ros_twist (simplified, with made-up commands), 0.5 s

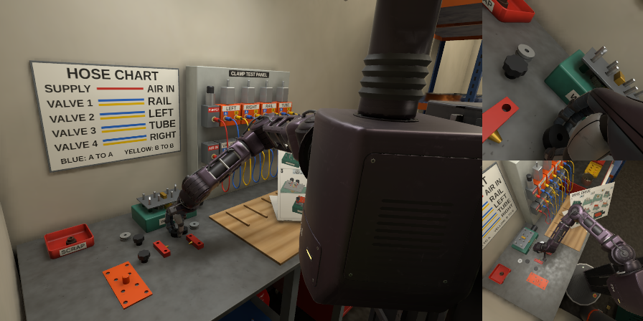R 430 -411 19, 0 0 -100, 76 -65 0, 25, tips 13 20 105, 20 57 105, 5 57 105, -8 34 54, -18 33 49. Base. Camera 203 325 497, 4 -95 -30, -100 -5 4

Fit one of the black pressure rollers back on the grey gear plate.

twist: {linear: {x: 0.033, y: -0.037, z: 0.147}, angular: {x: 0.00, y: 0.00, z: -0.41}}
gripper: {position: 0.009}
thumb: {thumb_x: 0.000, thumb_y: 0.003, thumb_z: 0.000}
index: {index_x: 0.000, index_y: -0.003, index_z: 0.000}
middle: {middle_x: 0.000, middle_y: -0.003, middle_z: 0.000}
ring: {ring_x: 0.000, ring_y: 0.000, ring_z: -0.005}
little: {little_x: 0.000, little_y: 0.001, little_z: -0.003}
cmd_vel: {linear: {x: 0.000, y: 0.000}, angular: {z: 0.000}}
